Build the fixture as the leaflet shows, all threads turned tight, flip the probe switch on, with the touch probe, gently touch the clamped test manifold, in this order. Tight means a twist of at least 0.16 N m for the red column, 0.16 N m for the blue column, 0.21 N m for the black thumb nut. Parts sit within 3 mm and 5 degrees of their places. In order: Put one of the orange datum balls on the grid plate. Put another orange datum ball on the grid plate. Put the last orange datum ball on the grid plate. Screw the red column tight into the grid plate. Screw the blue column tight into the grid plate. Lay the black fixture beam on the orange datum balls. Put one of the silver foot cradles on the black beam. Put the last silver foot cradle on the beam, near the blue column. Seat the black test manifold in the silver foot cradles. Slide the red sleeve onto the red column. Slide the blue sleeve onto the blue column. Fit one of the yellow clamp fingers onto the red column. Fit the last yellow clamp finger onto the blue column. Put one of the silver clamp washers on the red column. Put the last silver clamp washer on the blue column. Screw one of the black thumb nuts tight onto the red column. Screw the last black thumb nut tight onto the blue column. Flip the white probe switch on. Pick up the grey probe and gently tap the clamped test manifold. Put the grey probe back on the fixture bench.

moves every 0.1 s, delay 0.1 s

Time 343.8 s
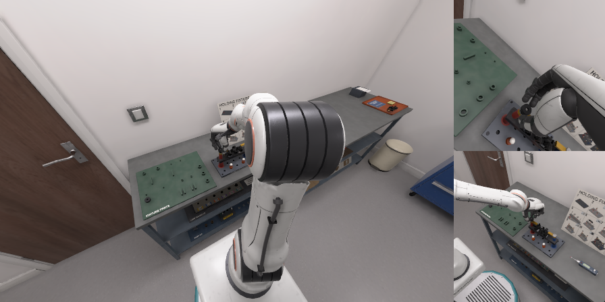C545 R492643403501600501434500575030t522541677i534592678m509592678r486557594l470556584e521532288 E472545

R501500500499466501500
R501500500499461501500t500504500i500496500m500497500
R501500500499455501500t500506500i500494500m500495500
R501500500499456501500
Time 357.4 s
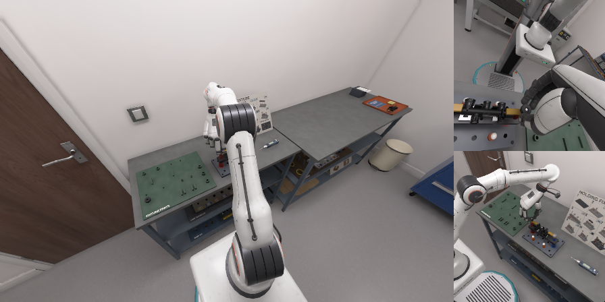C545 R493644403500600500507500400020t522544677i534585679m508585678r486561579l469559572e508559337 E472545

R501499499500480501500t500499500i500502500m500502500
R501499499500460501500t500498500i500503500m500503500
R499498499500450500500t500496500i500507500m500505500r500499502l500499502
R499498499500448499500i500505500m501505500r500498506l500498505
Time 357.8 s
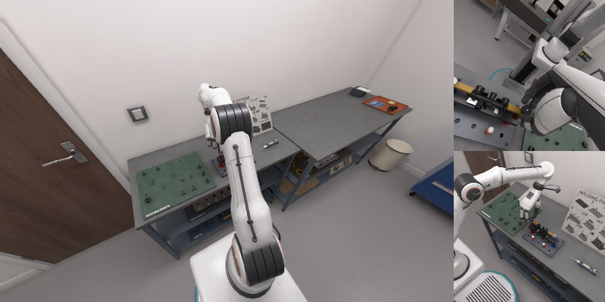C545 R493644403499600500545500411025t522541677i534588679m508588678r486561579l469559572e504557335 E472545

R499499499500448499500t500499500m501503500r500498505
R499499498500449500500t500501500r500498508l501498507
R500498498501449500500r500500506l501500505
R500498498501449500500r500500505
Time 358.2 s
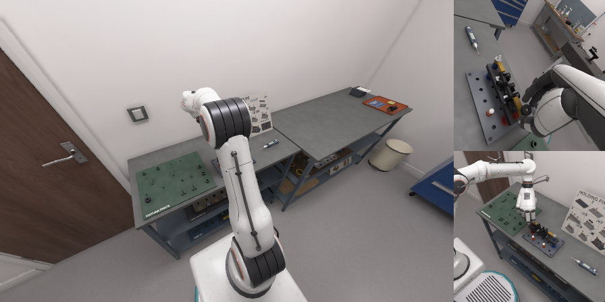C545 R493644403499600499595500469031t522540677i534592679m509592678r486558587l469556579e501548322 E472545

R499499498501449500500t500501500r500500503l501500502
R499499499501450500500r500500503l500500502
R500499498501450500500r500500502
R500499498501451501500r500499502l500499502
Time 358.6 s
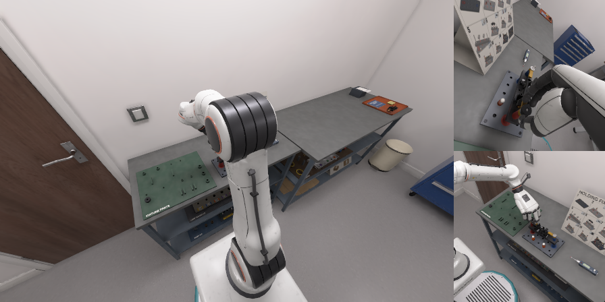C545 R493644403501600499585500553030t522541677i534592679m509592678r486558592l469557583e510535299 E472545

R500499497501451501500
R500498497501453501500r500499501l501499501
R501498498502462502500
R501498499502474502500
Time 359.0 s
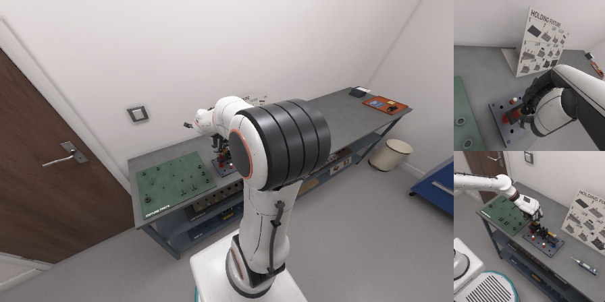C545 R492644403501600499538501593030t522541677i534592679m509592678r486557594l469556584e517532287 E472545

R501499499501480501500
R500498499501481501500
R501499499501482502500
R501499500501483502500
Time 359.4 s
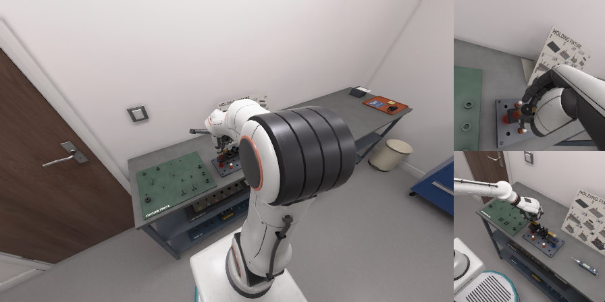C545 R492644403501600500503500600030t522541677i534592679m509592678r486557594l470556584e520532281 E472545

R501499500500484501500
R501499500500485501500
R501499500500486501500
R501499500500486501500
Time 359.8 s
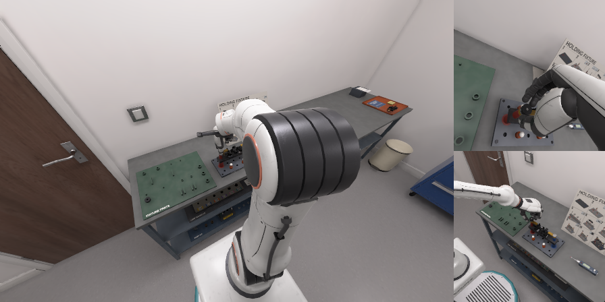C545 R492644403501600500479501598030t522541677i534592679m509592678r486557594l470556584e521532282 E472545

R501499500500486501500
R501499500500486501500
R500499499500484501500
R500500499500482501500
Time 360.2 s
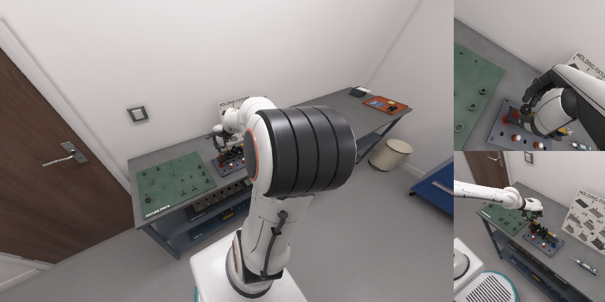C545 R493644403501600500457501590030t522541677i534592679m509592678r486557594l470556584e521532284 E472545

R500499500500480501500
R501499500500479501500
R501500500500479501500
R500500500499475502500
